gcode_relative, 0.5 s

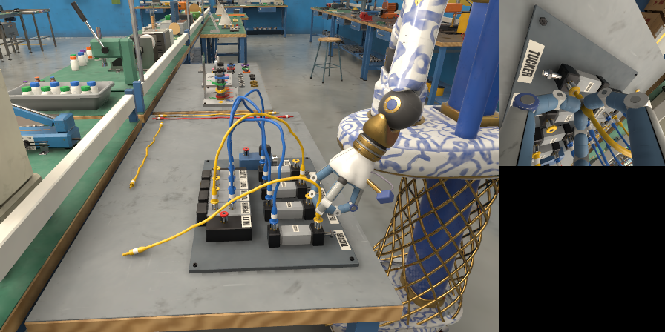R 364 365 891, 52 0 -85, 85 -2 52, 8, tips 0 -11 129, 12 5 132, -12 5 132. Base. Camera 543 984 1309, -5 -89 -45, -100 6 -1

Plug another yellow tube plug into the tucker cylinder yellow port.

G91 G1 X-2.4 Y1.7 Z-1.1 A0.0 B20.8 C0.4 S0.0
